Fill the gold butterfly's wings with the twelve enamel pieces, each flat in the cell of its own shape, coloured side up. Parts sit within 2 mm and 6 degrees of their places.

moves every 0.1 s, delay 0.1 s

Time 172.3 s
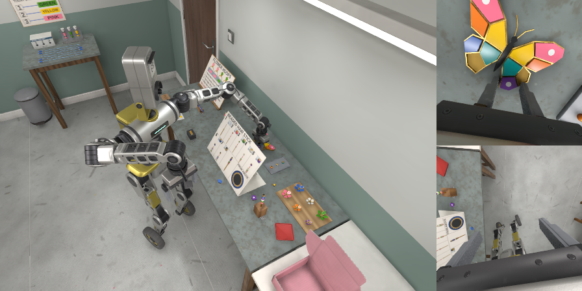C547 R470711391500600500427500432110e400672402 L571823550500600500556500417038e517730579

hold
hold
L499486500500501500500
L499470500500503500500
L499454499499506500500
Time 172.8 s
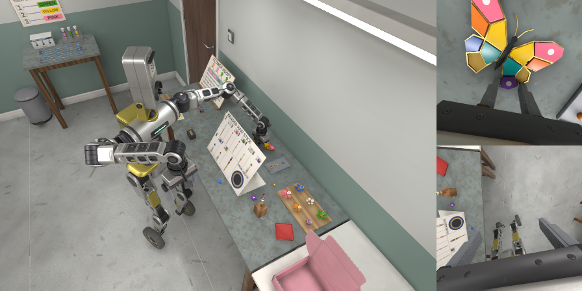C547 R470711391500600500427500432110e400672402 L571821550500600500556500417036e517729581

L497444497500509501500
L495440495500511501500
L493440492500513500503
L489440489500514500500
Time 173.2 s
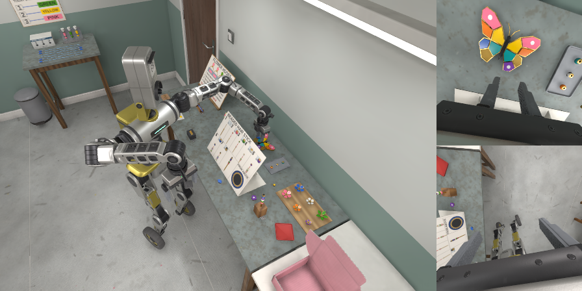C547 R470711391500600500427500432110e400672402 L570797549500600499545499411036e512724588

L486441485500515501500
L482444480500515501500e498488500
L477448475500516500500
L472454469500517500500
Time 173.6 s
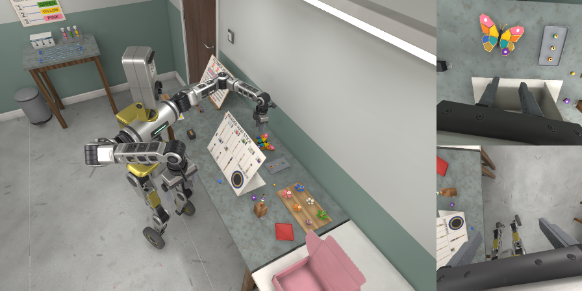C547 R470711391500600500427500432110e400672402 L564771542500600499524499403039e510720590

L467461465501517501500
L464469461501517501500
L462477458500517500500
L459487455499518500500e510485480
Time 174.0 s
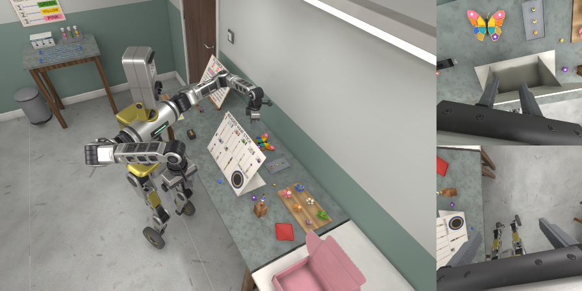C547 R470711391500600500427500432110e400672402 L550753527501600500498500400039e512715586

L458497454500518501500e511485477
L459508455500517501500e512488473
L460518456500517501500
L462527459499517501500
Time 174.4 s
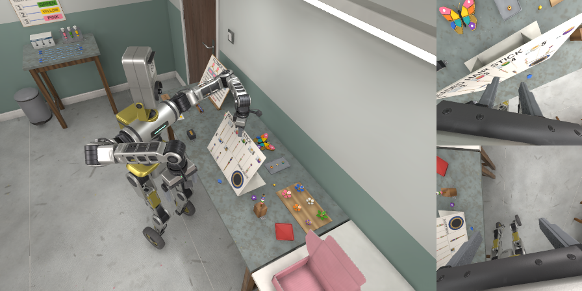C547 R470711391500600500427500432110e400672402 L532751507501600500471500404039e517708576

L464534461499517500500
L467541466499517500500
L471547471499516501500
L477553479499515501500e508514471
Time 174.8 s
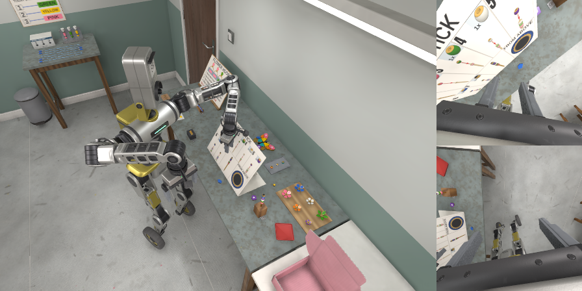C547 R470711391500600500427500432110e400672402 L516766489501600500447500415039e523709561

L483558485500515500500
L487561491500514500500
L491561494499512500500
L494557496499510500500
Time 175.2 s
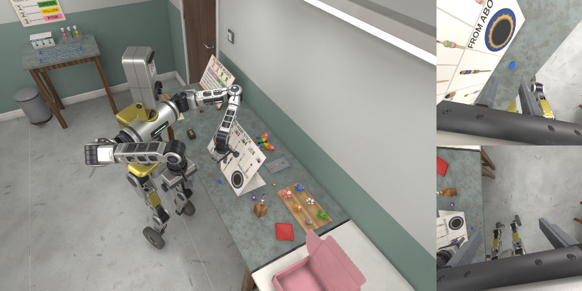C547 R470711391500600500427500432110e400672402 L508791482500600501429500429039e527717549

L495550498499509500500e500522485
L497539499499506500500
L499528500500504500500
L500515500
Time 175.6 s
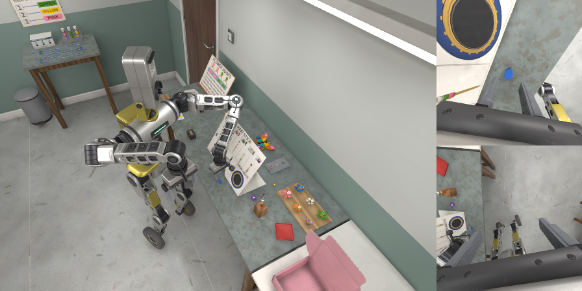C547 R470711391500600500427500432110e400672402 L506814481500600500420500440039e527729542

hold
L500500500
hold
L500501500
L500507500
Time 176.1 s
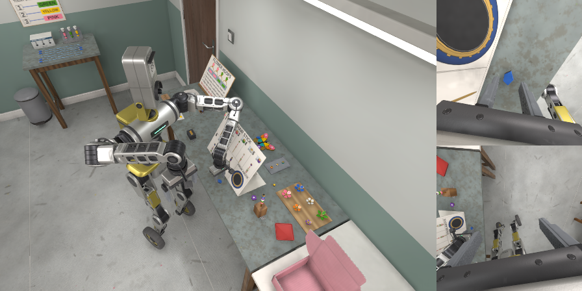C547 R470711391500600500427500432110e400672402 L506816481500600500420500441039e527730542

L501513500500500500493
L501514500
L500512500
L500508500
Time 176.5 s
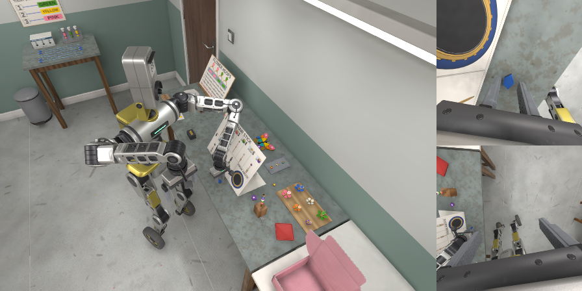C547 R470711391500600500427500432110e400672402 L506822481500600500420500441032e527733541

hold
L500501500
L500500500499500500486
L500500500
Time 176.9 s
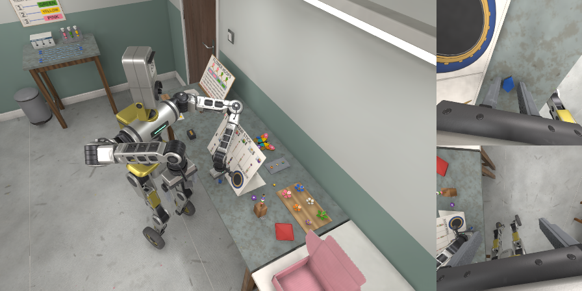C547 R470711391500600500427500432110e400672402 L506823481500600500420500441032e527734541

hold
L500500500500500500494
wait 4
L500487500500501500500
L500472501500502500500
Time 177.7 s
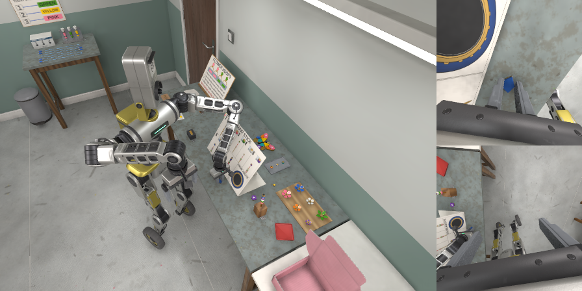C547 R470711391500600500427500432110e400672402 L506823481500600499420499441021e527734541

L501457502500505500500
Re500501500 L502447502500509501500e501470513
L504442504500511501500e499466515
L506441507500512501500e497471520
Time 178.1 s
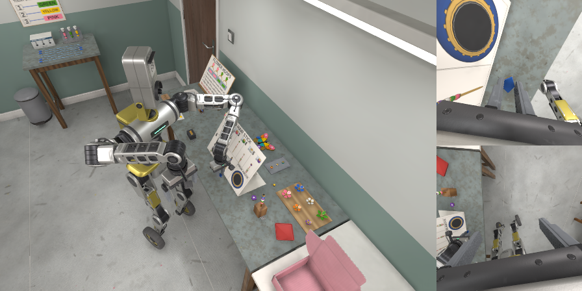C547 R470711391500600500427500432110e400672402 L507802482499600498414499449021e527720548

L508441510500513501500
L511443512500514501500
L515445516500514501500
L519448520500515501500
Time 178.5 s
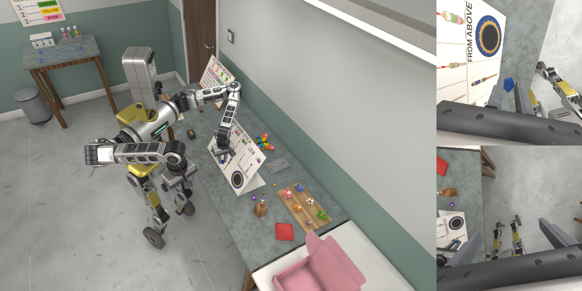C547 R470711391500600500427501432110e400672402 L510779486498600498406498465021e525713557

L524453526500515501500
L529458530501516501500
L533466535501517502500e489498527
L536475538500517502500e488501528
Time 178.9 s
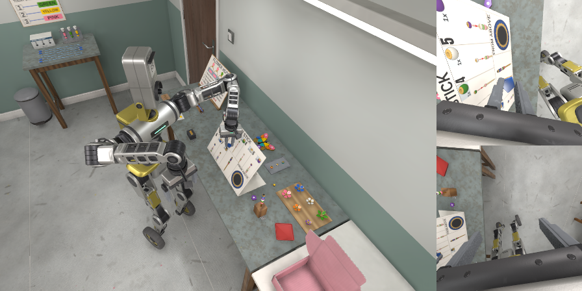C547 R470711391500600500427501432110e400672402 L520758497496600498401496488021e520709570

L539484541500517501500
L541492543501517500500
L542500543501517501500
L542507542501517501500
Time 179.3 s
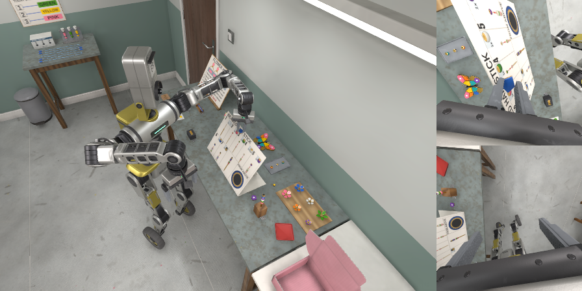C547 R470711391500600500427500432110e400672402 L536750515494600500401494514021e515711581

L541516541501517500500
L540524539501517500500
L538532535501517500500
L535539530501516500500
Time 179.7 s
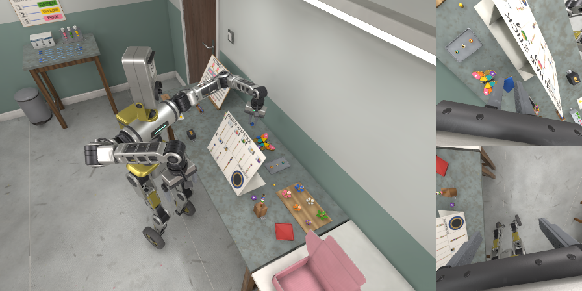C547 R470711391500600500427501432110e400672402 L556757536492600502409492541021e512717587

L531546525501516500500e502504497
L527552520501515500500e506506493
L523555514501514500500e507509490
L519558510501514500500
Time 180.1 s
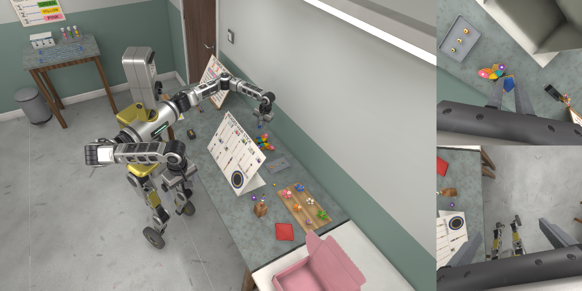C547 R470711391500600500427501432110e400672402 L567775546491599504420490559021e514719585

L516559506501514500500
L513559504501513499500
L509556501501510499500
L506549499500508500500
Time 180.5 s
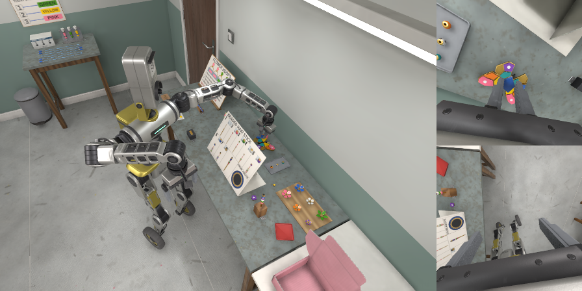C547 R470711391500600500427500432110e400672402 L574800549491599508433488574021e518725578

L505538498500506500500
L504527499500504499500
L501515499
L500505499
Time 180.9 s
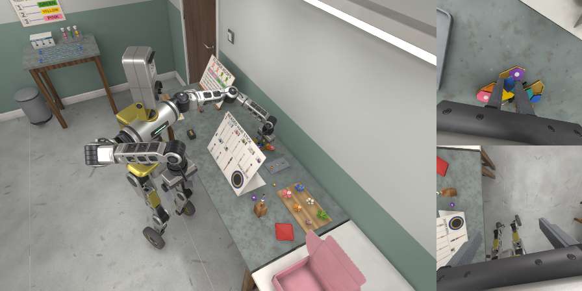C547 R470711391500600500427500432110e400672402 L577817549492599509441488580021e521732571

hold
hold
L501503499
L503506498
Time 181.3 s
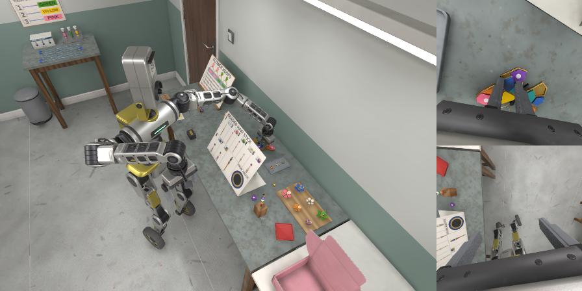C547 R470711391500600500427500432110e400672402 L577819549493599509441489580021e521733571

L504508498
L503507498
L502504499
L501502500
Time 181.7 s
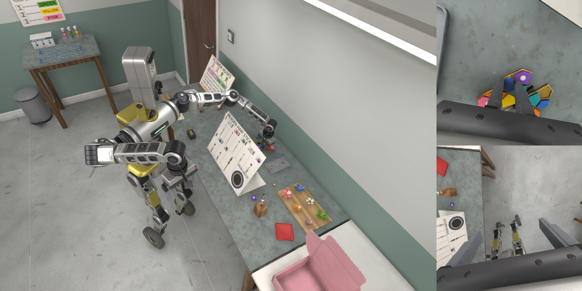C547 R470711391500600500427500432110e400672402 L578821548492599509441488580021e522735568

hold
hold
L500501500
L500500500
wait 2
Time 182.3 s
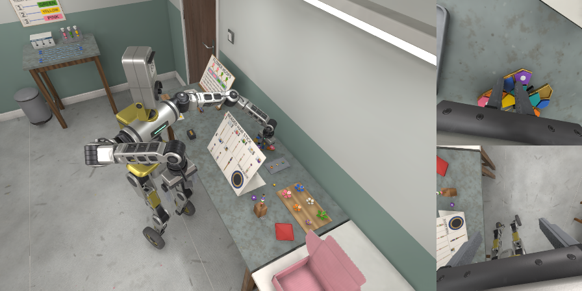C547 R470711391500600500427500432110e400672402 L578821548492599509441488580021e522735567

L500501499
L499502499
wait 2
L500500499
L499498499
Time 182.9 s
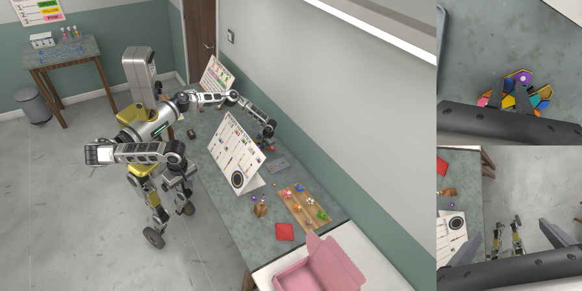C547 R470711391500600500427500432110e400672402 L578822548493599509441488580021e522735568

hold
hold
L500501499
L500502499
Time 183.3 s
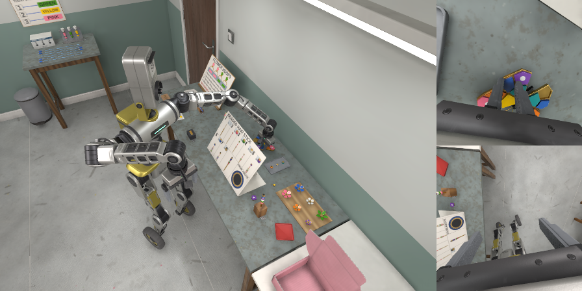C547 R470711391500600500427500432110e400672402 L578822548493599509441488580021e522735568

hold
hold
hold
L499501499500500500510
L499501499500500500505
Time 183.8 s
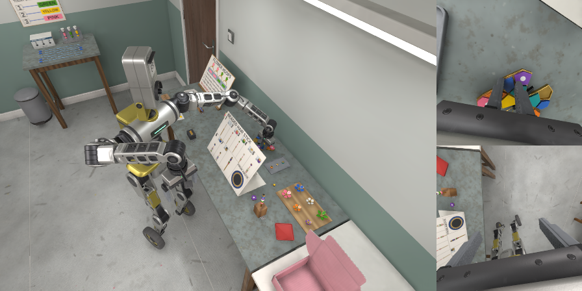C547 R470711391500600500427500432110e400672402 L578822548492599509441488580021e522735567

L500501500
hold
hold
hold
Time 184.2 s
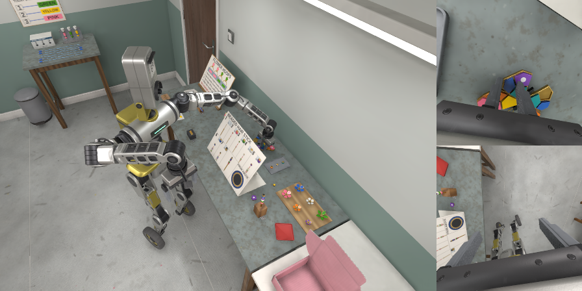C547 R470711391500600500427500432110e400672402 L577822548492599509441488580026e522735567

L500486501500502500500
L500470500500504500500
L499455498499508500500e496475516
L498445495498512500500e495473518
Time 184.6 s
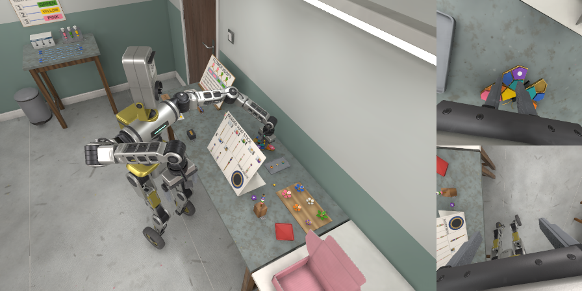C547 R470711391500600500427500432110e400672402 L578813548493599509445489582026e521732570

L496440492498515500500e493479518
L494439489499517500522e493483514
L493440484499519500500e495483508
L490443479498520500500e498485503
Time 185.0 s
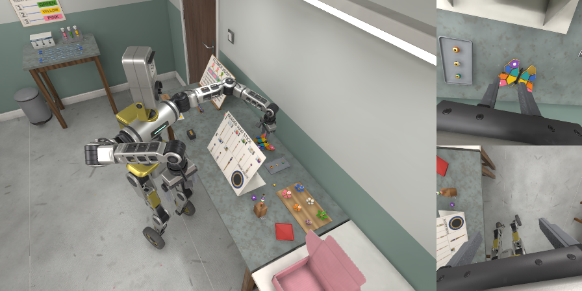C547 R470711391500600500427500432110e400672402 L576786544496600508466491594047e518722578

L487446474498521500500e500484498
L485449469498522501500
L483453463498522501500
L481458458498522501500
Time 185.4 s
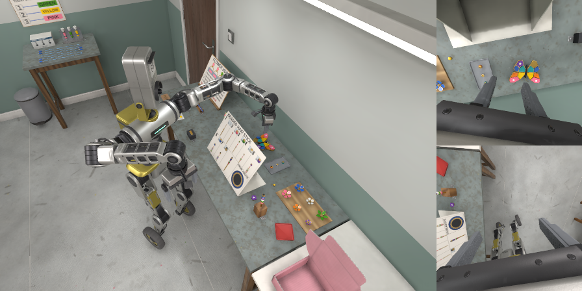C547 R470711391500600500427500432110e400672402 L570763531498600506498494600048e518715578

L480463453498522501500
L480468450498521501500
L482475446498520501500
L484482443499520501500
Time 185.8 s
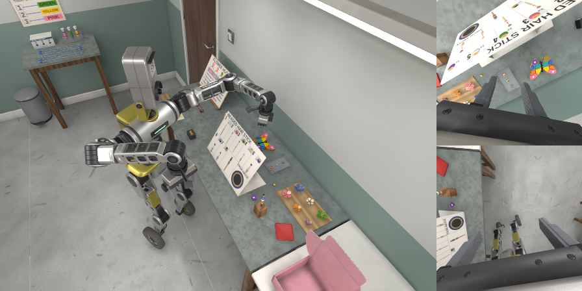C547 R470711391500600500427500432110e400672402 L561747510499600503531497595048e521708568

L487490440499519501500e506488453
L489497439498517501500e503489451
L491505439498515501500e501496448
L493511439499513501500
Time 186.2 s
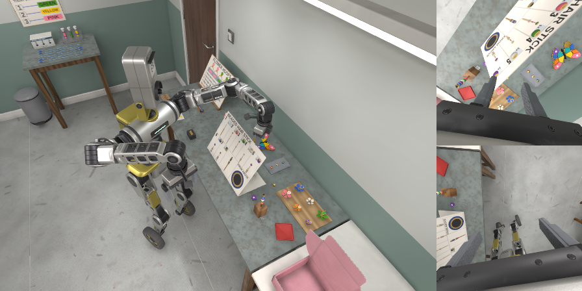C547 R470711391500600500427500432110e400672402 L556743483498600502556499583048e524703547

L495519440499508500500
L497526444
L499536452
L501546462500500500500
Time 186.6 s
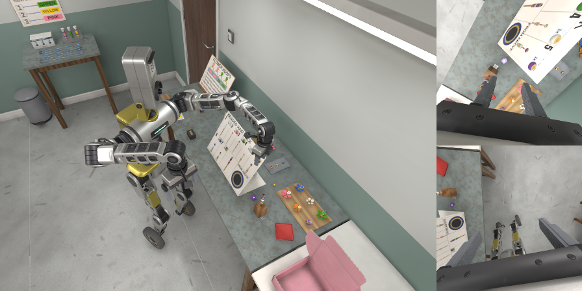C547 R470711391500600500427500432110e400672402 L554753457497600502565501576048e522706522

L504555476
L505559488
L506559497
L505557501499500499500
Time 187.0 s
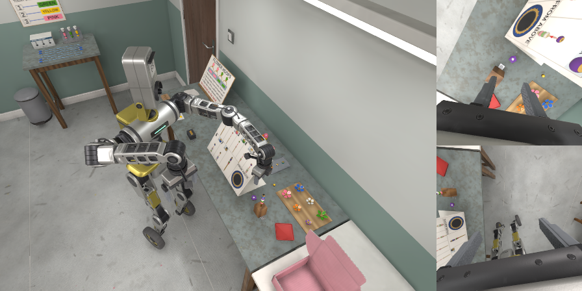C547 R470711391500600500427500432110e400672402 L556777448497600502565501576048e518718508

L503552502
L501547504
L499541505
L498537505
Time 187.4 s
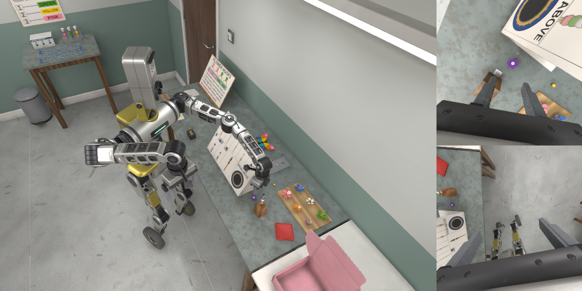C547 R470711391500600500427500432110e400672402 L556800449497600501565501576048e518730507

L498532504
L498527503
L499522503
L500517502
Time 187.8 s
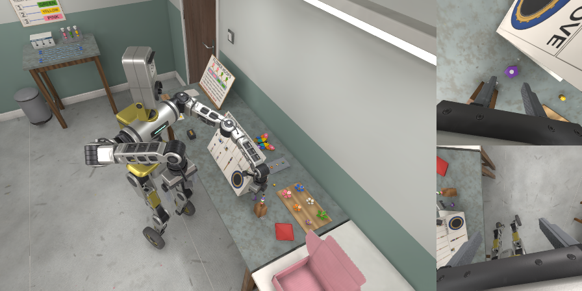C547 R470711391500600500427500432110e400672402 L556813451498600501565501576048e517738507

L500509501
hold
L500500500
hold
L500502500500499500500
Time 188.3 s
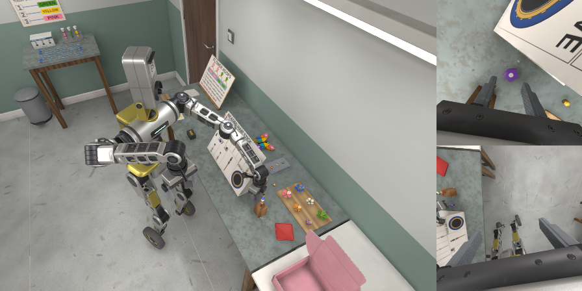C547 R470711391500600500427500432110e400672402 L556816451498600501565501576048e516741506

L499508502500495500500
L498514503500491500496
L499515503500492500500
L500512501500495500500
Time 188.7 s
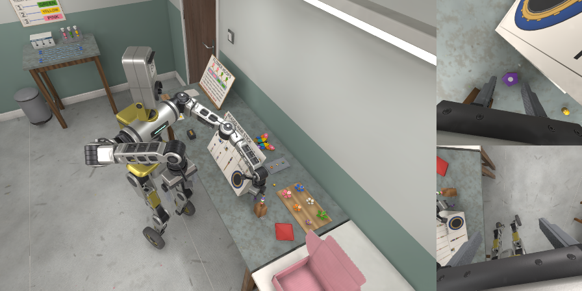C547 R470711391500600500427500432110e400672402 L555821452498600501558501582044e515742506

L500507500
L500503499
hold
hold
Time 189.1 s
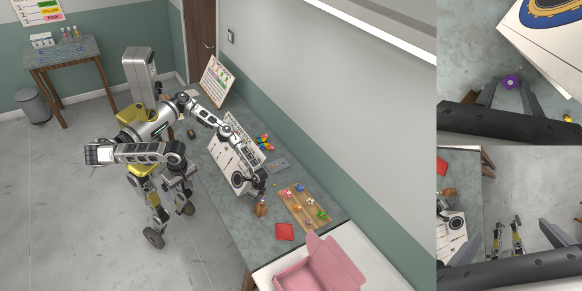C547 R470711391500600500427500432110e400672402 L555823452497600501555501583044e513745504

L500500501500500500485
hold
L500500500
L500500500500500500493
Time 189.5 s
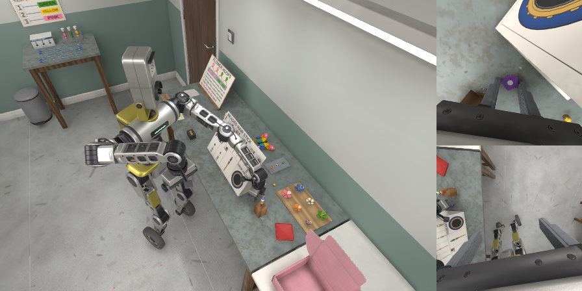C547 R470711391500600500427500432110e400672402 L555823452497600501555501583033e514745505

hold
hold
L501491499500505500500
L501482498500509500500
L501474497500508500500
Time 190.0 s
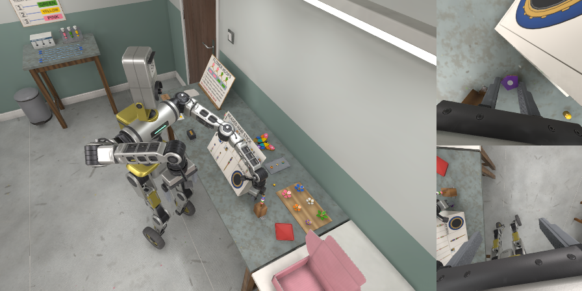C547 R470711391500600500427500432110e400672402 L555821452498600501560501580033e514744505

L501470497500505500500
L502463496
L502457495
L502450494
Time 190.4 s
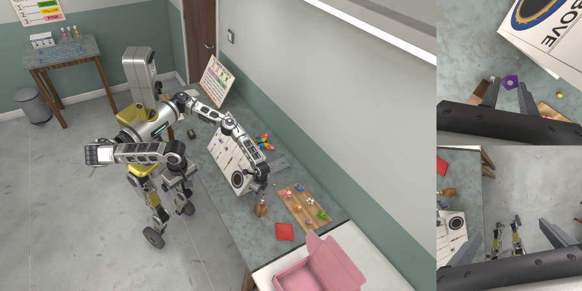C547 R470711391500600500427500432110e400672402 L556806450498600501565501576033e518736508

L501445494
L499441496501495500500
L497440499501488500500
L496441502500477500500e502467504
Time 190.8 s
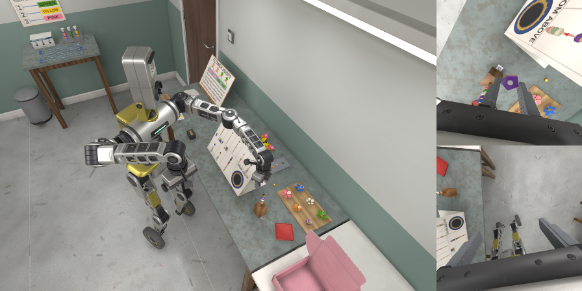C547 R470711391500600500427500432110e400672402 L556781448498600501560500580033e519724508

L496444505500467500500e501468506
L497450512501463500500e501472514
L498456520501462501500
L499463528501461501500
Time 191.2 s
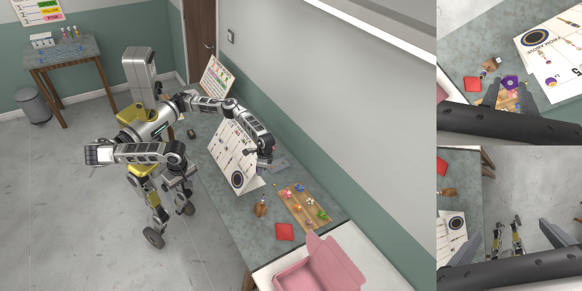C547 R470711391500600500427501432110e400672402 L555757452498600501515499599033e519710513

L499469534501461500500
L500475537501461500500
L501481539500461501500
L502486540500462501500
